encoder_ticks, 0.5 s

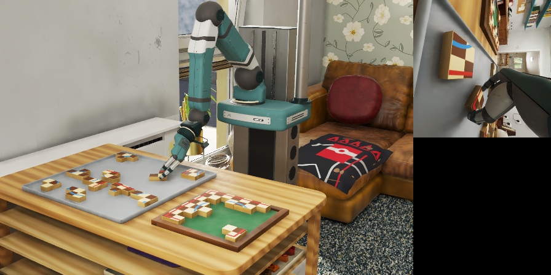R joints 4 39 137 -49 -55, 529 -49 26, 40 -52 -76, 80 60 0, 36, tips 15 12 124, 15 82 125, 6 44 72. Torso joints 561. Base. Camera 1786 1024 610, -79 -56 -27, -58 82 0
2090,2492,3607,1491,1423,36,15,12,124,15,82,125,6,44,72,561,0,0,2048

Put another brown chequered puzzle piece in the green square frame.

2107,2448,3553,1698,1637,21,15,18,124,16,75,125,7,44,67,561,0,0,2048
